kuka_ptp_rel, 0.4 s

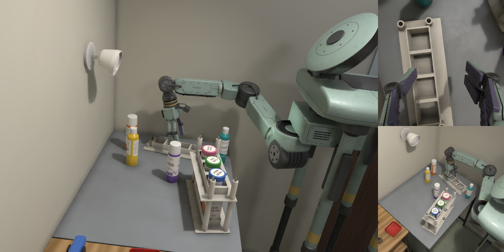R joints 74 105 -91 84 -65 108 -152, 639 -269 98, -32 11 -94, 29 96 1, 84. Torso joints 603. Base. Camera 615 1084 800, -1 -90 -43, -99 -4 11

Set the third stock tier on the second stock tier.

PTP_REL {A1 -2.06, A2 -1.99, A3 -2.17, A4 -6.80, A5 -4.59, A6 0.89, A7 -10.65}
